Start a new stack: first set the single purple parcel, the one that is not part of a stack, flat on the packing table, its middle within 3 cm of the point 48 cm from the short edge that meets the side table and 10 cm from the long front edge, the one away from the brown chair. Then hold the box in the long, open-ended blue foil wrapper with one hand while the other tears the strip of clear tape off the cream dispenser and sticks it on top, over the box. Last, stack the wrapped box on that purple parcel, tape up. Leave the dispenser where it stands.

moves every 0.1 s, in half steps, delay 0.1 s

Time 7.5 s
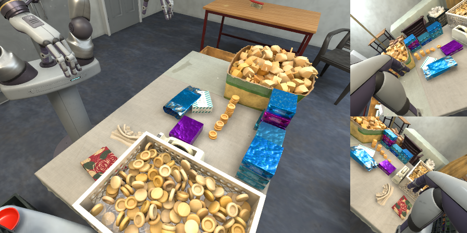C545 R408582388500600500591500459105t516488636i528615637m506616638r482616634 L479572490500600500409500541106t517512636i528385637m506384638r482384634

hold
Lt500502500i500497499m500499500
Lt500509497i501489495m500493497r500497499
Lt499518491i502479487m500488492r499492495
Lt501523484i503476481m500479485r498482488
Lt501520484i502481482m500479484r497476482
Lt502512489m500487488r498482485
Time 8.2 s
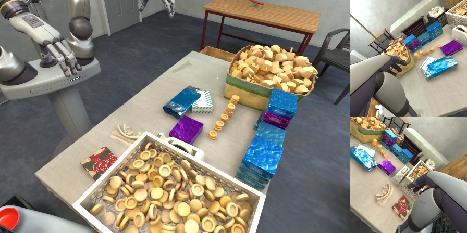C545 R408582388500600500591500459105t516488636i528615637m505616638r482616634 L479572490500600500409500541106t517533624i531362622m506368627r481371626

Lt498505494m500492492r499492492
Lt499502497i500499498m500495494r499494494
Li500502502m500498499r500498498
L502504494t500496503i499508507m500507507r501507506
L507510483t500492508i499512511m500512511r501512511
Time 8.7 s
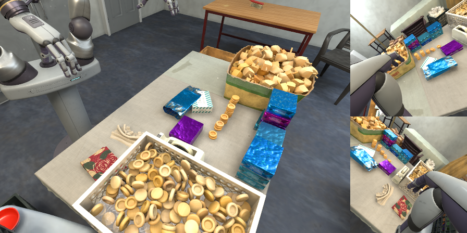C545 R408582388500600500591500459105t516488636i528615637m506616638r482616634 L479572490500600500409500541106t517541616i532357616m505356616r479356613

L513520463500502500500t500489510i498513511m500512511r501512511
L520532443498502499500t500488509i499512510m500512510r501512509
L527542429499504497500t500490507i499511508m500508506r501505504
L531550417499504497500t500492505i499505504m500506504r501506504
L532552411498504499500t500494503i500504502m500504502
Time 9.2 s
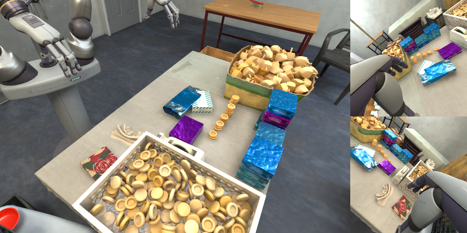C545 R408582388500600500591500459105t516488636i528615637m506616638r482616634 L484580476501600500410501543106t516525628i530375631m506373632r481372627

L535554407497504498500t500499501m500501500
L535554407498504496500t500502499i500506503m500503501
L534552409498504496500t500506496i500500501m500501500
L534552412497504498500t500500499i500499500
L535554410497504498500t500493502i500502500m500501500
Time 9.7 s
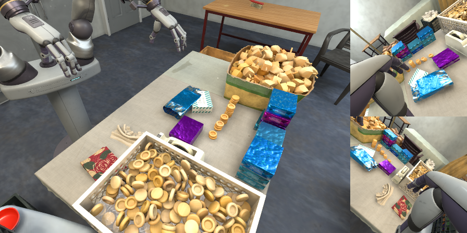C545 R408582388500600500591500459105t516488636i528615637m506616638r482616634 L493595451503600499412503547106t517525629i529379634m506377633r481376629

L535552407t500483506i500508502m500504501
L535550407498504496500t500498501i500499499m500499500
L535550410498504496500t500500501i501500500m500500501
L535552410498504496500t500496501i500502501m500502501
L536552408498504496500t500503499i500498499m500499500
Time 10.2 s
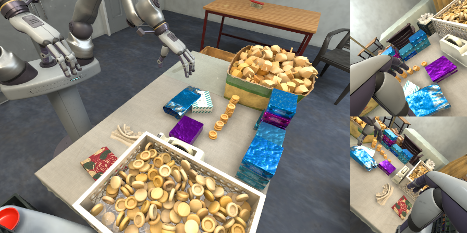C545 R408582388500600500591500459105t516488636i528615637m505616638r482616634 L502609425504600498413505550106t516517632i529380634m506377634r481376629

L536552408498504496500t500505498i500496498
L535550410t500507498
L536550408497504498500
L535550415498504496500i500499500
L533552423498502496500
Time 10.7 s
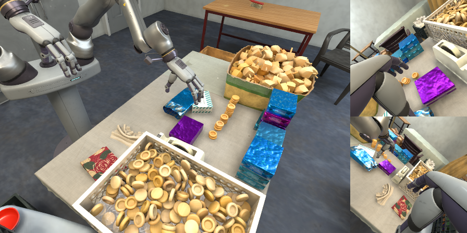C545 R408582388500600500591500459105t516488636i528615637m506616638r482616634 L511624400506600496416507553106t516520631i529377632m505377633r481376629

L528554439499502497500
L518556459499502497500
L510554478
L506552492
L504540498
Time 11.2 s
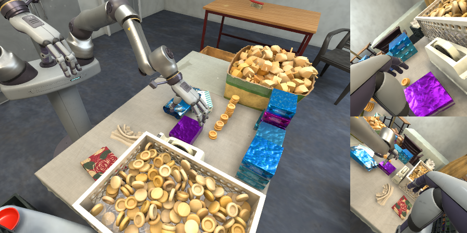C545 R408582388500600500591500459105t516488636i528615637m505616638r482616634 L515639388507600496417508554106t516520631i529377632m506377633r481376629

L502526501
L500514500
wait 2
L502500501
hold
L500502500
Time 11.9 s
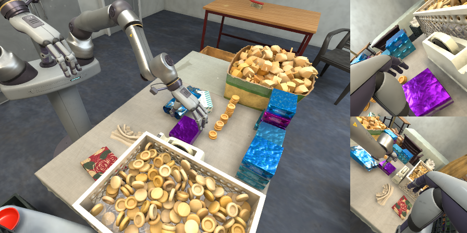C545 R408582388500600500591500459105t516488636i528615637m505616638r482616634 L516644388508600495416509554106t516520631i529377632m505377633r481376629

L500508500
L500516500
L502526501
L502536501
L502542501
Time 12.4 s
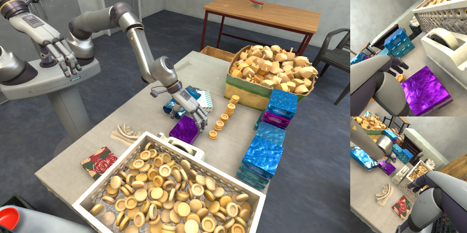C545 R408582388500600500591500459105t516488636i528615637m506616638r482616634 L516648388508600496416509554106t516520631i529377632m505377633r481376629

L503540499t500497502i500503502m500503502r500503502
L503536499t500491505i499508505m500509504r501509505
L502526501t500488505i499511505m500512504r501512505
L500514500t500488504i499513504m500512503r501512503
Lt500489502i500501500m500510501r501510501
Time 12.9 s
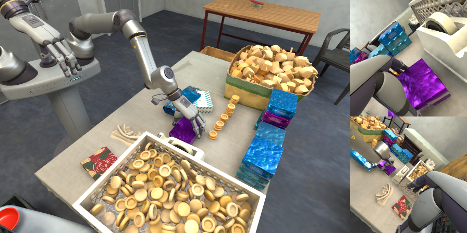C545 R408582388500600500591500459105t516488636i528615637m506616638r482616634 L516657388508600495416509554106t516511636i529383636m506386637r482385634

Lm500505500r501510500
Lt500507498i500505501m500499500r500501500
Lt500502500i499510503m500501501r500501500
Lt500494501i499512503m500503500r500502500
L499504502t500487503i499512503m500505500
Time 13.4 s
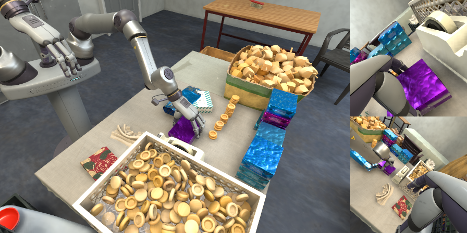C545 R408582388500600500591500459105t516488636i528615637m506616638r482616634 L516657388508600495417509554104t516510636i528388638m505391638r483392634

Lr500503500
Lt500485504i499516502m500507500r500503501
Li499516501m500507500r500503501
hold
Lt501484503i499513501r500501500
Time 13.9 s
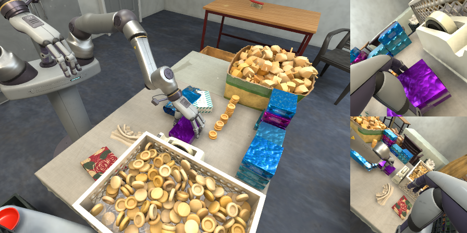C545 R408582388500600500591500459105t516488636i528615637m506616638r482616634 L516657388508600495417509554099t516508637i528391638m505394638r483394634

hold
hold
L500496500
L500486500
L501466498r500503500
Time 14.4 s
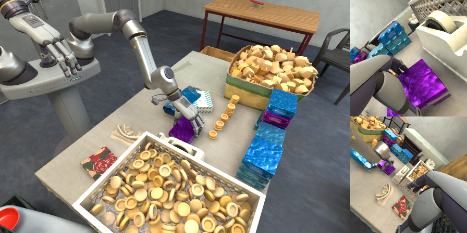C545 R408582388500600500591500459105t516488636i528615637m506616638r482616634 L516657388507600496416508554096t516506637i528392637m505395638r483394634

L499450497
L497438501
L491438506
L476448517
L458466529
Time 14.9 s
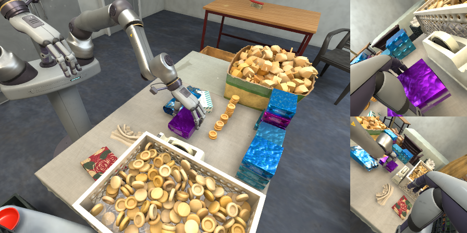C545 R408582388500600500591500459105t516488636i528615637m505616638r482616634 L515643389508600495416509554096t517506637i528392637m506395638r483395634

L439484543
L420498552
L411504558
L409508561t499487502i500512502
L412508561
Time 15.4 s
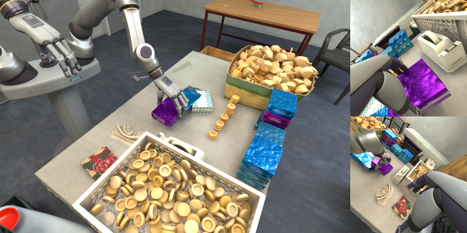C545 R408582388500600500591500459105t516488636i528615637m506616638r482616634 L495640402509599495417510554096t517506637i528392637m506395638r483395634

L412508561
L413508559
L415512556
L423518552
L437524542
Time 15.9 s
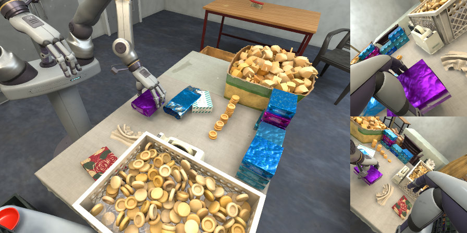C545 R408582388500600500591500459105t516488636i528615637m506616638r482616634 L472643418508599494417510554095t516506637i528393638m505396638r483395634

L452534535
L464542524t501487503i500510502r500503500
L473542518
L478538514
L486528510502500501500
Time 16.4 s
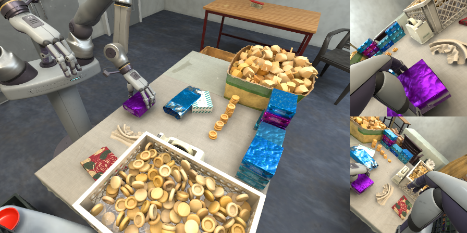C545 R408582388500600500591500459105t516488636i528615637m506616638r482616634 L461653426508600495417510554099t516509637i528392638m506395638r483395634

L494516505t501485503i500511501m500504500r499502500
L496508502
L499502502
hold
Lt500487503i500510502m500505500r499503500
Li500510502r499503501
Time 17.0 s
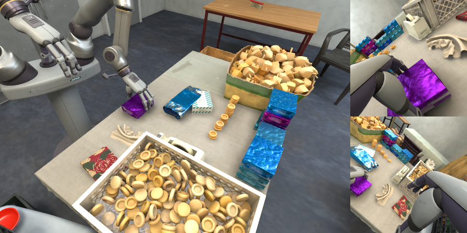C545 R408582388500600500591500459105t516488636i528615637m505616638r482616634 L459656427507600495417509554096t517507637i528393637m505396638r483396634

L500504500i500510502r499503501
L500508500i500511501m500504500r499502500
L500510500i500511501r499501500
L500510500i500511501r499501500
L500510500i500510501r499502500
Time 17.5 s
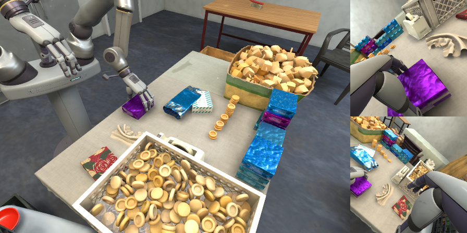C545 R408582388500600500591500459105t516488636i528615637m506616638r482616634 L460657427508600495417509554099t516509637i528393637m506395638r483395634

L500498500i500510502r499502500
Li501510502r499502500
Li501510502r499502500
Li501511501r499502500
Li501511501r499502500
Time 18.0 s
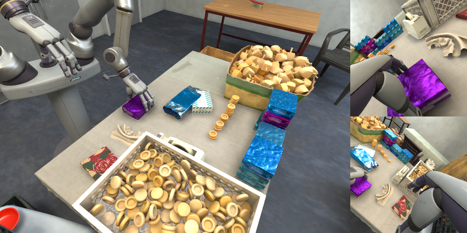C545 R408582388500600500591500459105t516488636i528615637m505616638r482616634 L460657427507600496417509554099t516509637i528392638m505395638r483395634

Li501511501r499502501
Lt500493502i500505501m500502500r500501500
Lt500501500i500499500m500501500r500501500
Li500499500m500499500r500499500
Lt500501500i500499500m500498500r500498500
Li500498500m500498500r500497500
Lt500501499i500498500m500497500r500497500
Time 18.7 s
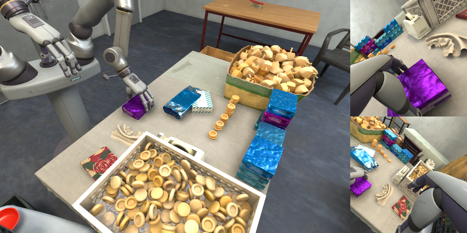C545 R408582388500600500591500459105t516488636i528615637m506616638r482616634 L460657427507600495417509554104t517512636i528390637m505394638r483394634

Lt500508495i501490498m500488498r499489499
Lt498513492i501487495m500485496r499485496
Lt500510495i501491496
Lt502502499i500497498
Lt500497502
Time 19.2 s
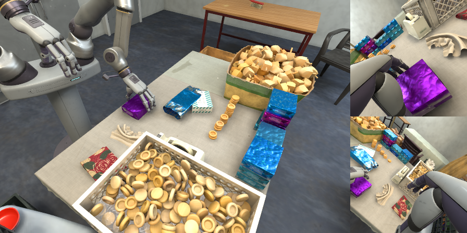C545 R408582388500600500591500459105t516488636i528615637m506616638r482616634 L460657427507600495417509554106t516522630i529377633m506379635r482379631

Lt500497502
Lt500499501
hold
hold
hold
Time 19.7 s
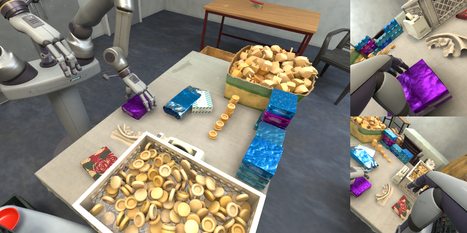C545 R408582388500600500591500459105t516488636i528615637m506616638r482616634 L460657427507600495417509554106t517520632i529378633m505377634r482377630

L500496500
L500486500
L500468500
L500450500
L500440500
L498438499
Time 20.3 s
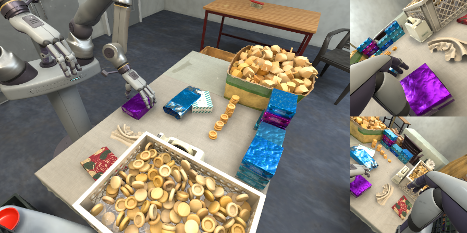C545 R408582388500600500591500459105t516488636i528615637m506616638r482616634 L460651427508600495417509554106t517520632i529378633m505377634r482377630

L522450489500504500500t500504497i501495497m500494496r499495497
L563470468500512500500t503510494i501490493m500490493r499493495
L594484458500518500500t501513491i501487490m500489491r499489492
L602484461499520497500t498510492i501490492m500490492
L606482469501522496500t498505494r499492494
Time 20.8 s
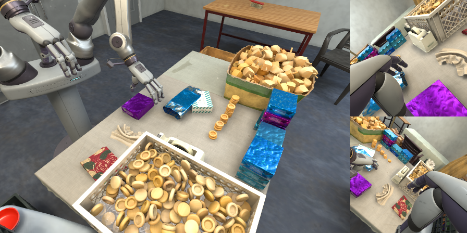C545 R408582388500600500591500459105t516488636i528615637m505616638r482616634 L471640421507600495421508561106t519529627i530369627m505368628r481370625

L611480477502524494500
L612482485500526493500
L611482494501528491500
L605486502504528491500
L589490508505524489500
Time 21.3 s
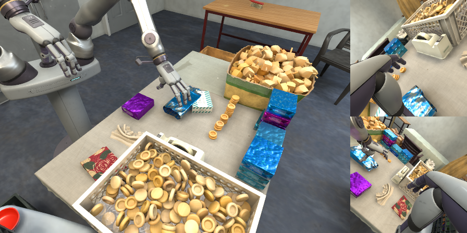C545 R409582388500600500591500459105t516488636i528615637m505616638r482616634 L501634415511599495438511578106t517534621i531363622m505362623r480362619

L580492514504522491500
L580496518504526491500
L581502527506530487500
L580508536508530488500
L571514542510530490500
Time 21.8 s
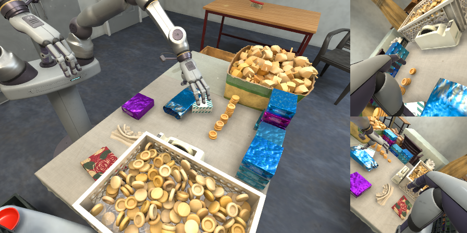C545 R408582388500600500591500459105t516488636i528615637m505616638r482616634 L524633420519598497461510592106t517534621i531363622m506362623r480362619

L564520549510530490500
L556524553510530490500
L548528557510530490500
L538530560511530491500
L525520541507520493500
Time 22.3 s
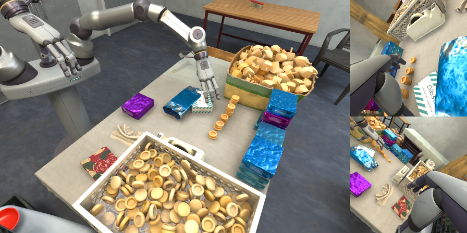C545 R408582388500600500591500459105t516488636i528615637m506616638r482616634 L541639434528596499490504599106t517534621i531363622m505362623r480362619

L510508517
hold
hold
L500506500
L500514500
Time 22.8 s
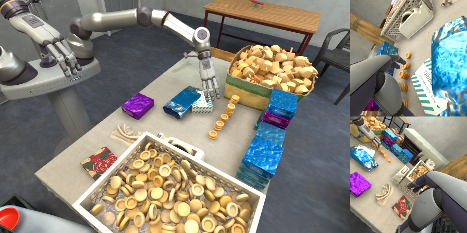C545 R408582388500600500591500459105t516488636i528615637m505616638r482616634 L544642439531595500499501600106t517534621i531363622m505362623r480362619

L501528498
L501536498
L503544499
L503542499
L501542498
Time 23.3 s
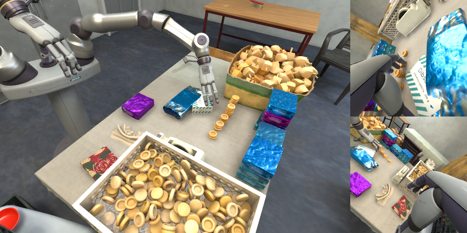C545 R408582388500600500591500459105t516488636i528615637m505616638r482616634 L545649439531595500499500600106t517534621i531363622m506362623r480362619

L501536498t500499502i500504503m500503502r500504503
L500528500t500492506i499510507m500509507r501510507
L500516500t500488509i499513510m500512510r501513510
Lt500489508i499512509m500512509r501512509
Lt500492505i500499499m500512508r501512508
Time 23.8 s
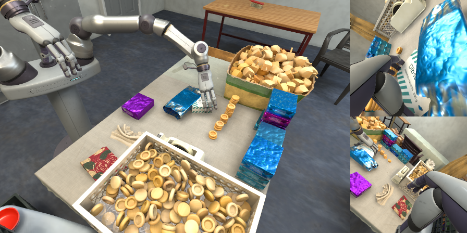C545 R408582388500600500591500459105t516488636i528615637m505616638r482616634 L545657439531595500499501600106t517529626i530369628m505370629r481371625

Lt500500501i499506502m500500499r500504502
Lt500503497i499509503m500499498r500501500
Li499510505
L502502501t500496501i499510505m500504502r500503502
Lt500491504i500506504
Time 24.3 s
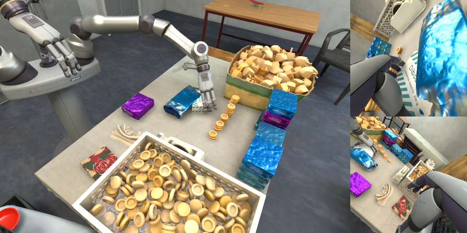C545 R408582388500600500591500459105t516488636i528615637m506616638r482616634 L545658439531595500499501600106t517528627i530375631m505375632r482379631

Lt500491504i500506503m500504502
Lt501490504i499512505m500504502r500503501
Lt501492503i499511504m500505502r500503501
L500498500500498500500t500493502i499508503m500505502r500504501
Lt500502501i500499501m500501502r500500501
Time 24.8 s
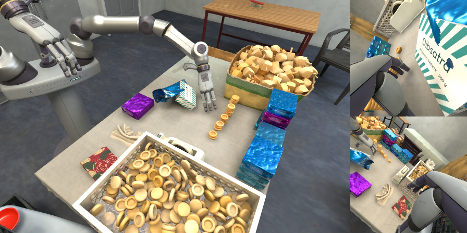C545 R408582388500600500591500459105t516488636i528615637m506616638r482616634 L545658439531595500499500600106t517516632i528385636m505382635r482384633

Lt500502502i500498501m500501502r500499500
Lt500501501
L500500500t500496502
Lt500497501
L497500501499500504500t500505498i501493497m500493496r499493496
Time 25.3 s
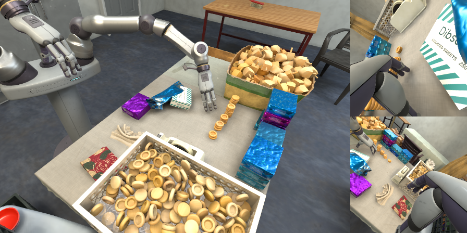C545 R408582388500600500591500459105t516488636i528615637m505616638r482616634 L545658439531595500498500600106t516515634i528385637m505384638r482384634

L496498502500502507500t499514493i502485492m500488492r498484490
L493498503499502512500t500520487i502480487m500479485r498480487
L491498503499504516500t503516488i502485489r499488491
L489500505500502514500t499507493i501491491r499494494
Lt500501497r500497496
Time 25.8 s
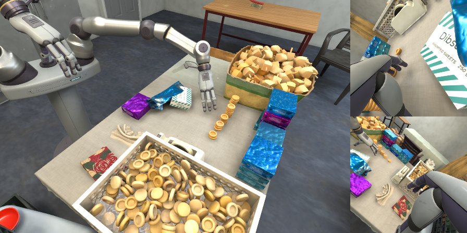C545 R408582388500600500591500459105t516488636i528615637m505616638r482616634 L543657439523597499500501600106t517533624i530366627m505365625r480365622

Lt499500498i500499497m500499499
Lt500501499
hold
hold
L492498502499502504500
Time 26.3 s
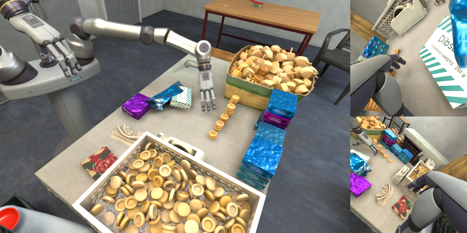C545 R408582388500600500591500459105t516488636i528615637m505616638r482616634 L542658440520598499500501600106t516535620i531363621m506362622r480362618

L482498505499504509500
L470498508500504514500
L459498510499506519500
L454496510500508522500
L454498510500508522500
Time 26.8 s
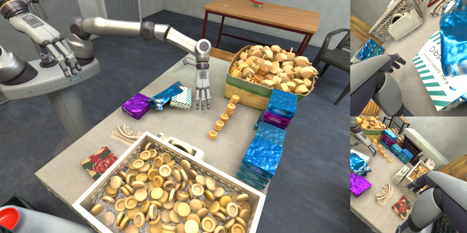C545 R408582388500600500591500459105t516488636i528615637m506616638r482616634 L534657441508600498504501600106t516535620i531363621m506362622r480362618

L458500508498504520500
L462500506498502520500
L466502503499500519500
L472502502500500517500
L479502502501500513500
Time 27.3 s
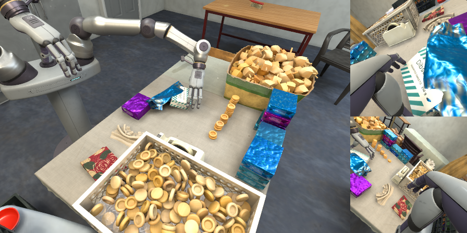C545 R408582388500600500591500459105t516488636i528615637m505616638r482616634 L523657443489599497506503600106t516535620i531363621m506362622r480362618

L484504501500500510500
hold
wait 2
L500500500
hold
Lt500498503i500501502m500503503r500502502
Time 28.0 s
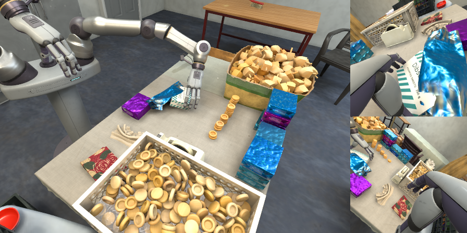C545 R408582388500600500591500459105t516488636i528615637m506616638r482616634 L520658443484599498506503600106t516535620i531363621m506362622r480362618

Lt500491507i499507506m500508507r501507507
Lt500486509i499511509m500512509r501511509
Li499512509m500512509r501512509
Lt501500501i500501501m500512508r501513508
Lt500503497i500503501m500500499r500503502
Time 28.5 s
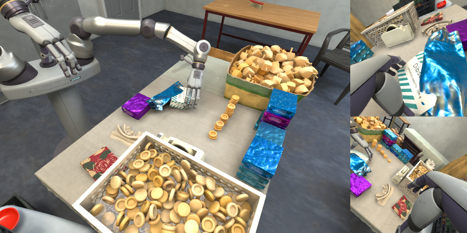C545 R408582388500600500591500459105t516488636i528615637m506616638r482616634 L520657443484599498506503600106t517527627i530369628m505372632r481374628

Lt500499499i500505501m500499497
Lt500493503i500508503m500500497
Lt500493504m500502500
Lt500492504i499509504m500506502r500502501
Lt500491503i499509504m500506503r500504503
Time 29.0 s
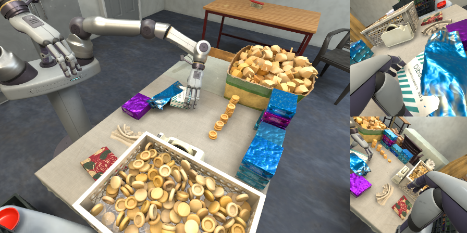C545 R408582388500600500591500459105t516488636i528615637m505616638r482616634 L520657443484599498506503600106t517522630i530375630m505375631r481375629

Lr500505503
L500500500t500492502i499510504m500504502
Rm500498500 Lt501492503i499510505m500504502r500503502
Rm500486501r501488502 Li499511505
Rm500453492r503462498 Lt500493502
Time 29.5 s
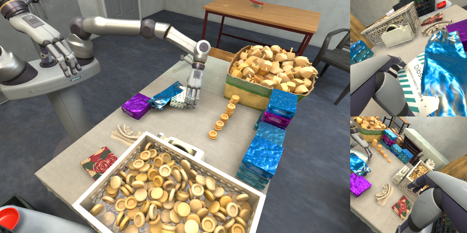C545 R408582388500600500591500459105t516488636i528615637m506615638r482616634 L520657443484599497506504600106t517519631i530375631m505378634r482381633

Rm500431472r506428475
Rm500441465r505430456
hold
Rr501486481
Rm500495492r500496491
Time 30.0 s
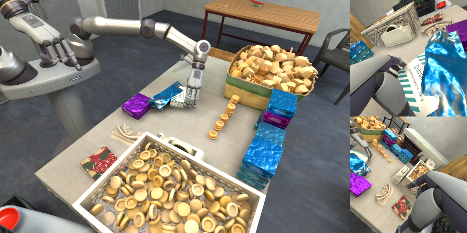C545 R408582388500600500591500459073t517488636i528615637m506540605r489533595 L520657443484599497506504600106t517518631i530375631m506378634r482382633

Rt500501500i500499500r500498494
R519498484491496499500t500506501i499493501
R545498463478490500500t500512501i499488501
R559498453471486500500t500515501i499486501
R561498454470484498500t500513500i499489500
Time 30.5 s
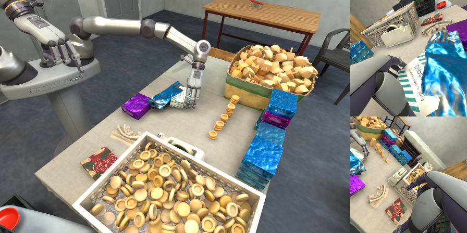C545 R415582382500599490593496464058t517496637i527605639m505536599r489531588 L520657443484599497506504600106t517518631i530375631m505378634r482382633

R559500456470484498500t500511500i499490500
R560502459470484498500t500512500i499490500
R560502462470482498500t500513500i499490500
R562504467471482500500t500511500i499490500
R560508469471482500500t500509500i499489500 Lt499494501i499513504
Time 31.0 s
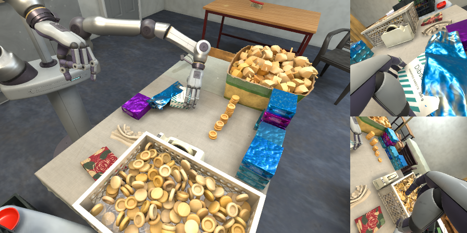C545 R431581370504593463598488482030t517516637i526589639m505536599r489531588 L520657443484599497506504600106t517518631i530375631m505378634r482382633

R558512472470482501500t500509500i499488500
R557514476472480502500t500508500i500493500
R560516480473480503500t500502500i500494500
R559520482473480503500t500503500
R556524485473480503500t500503499i499494499m500500499r500500499
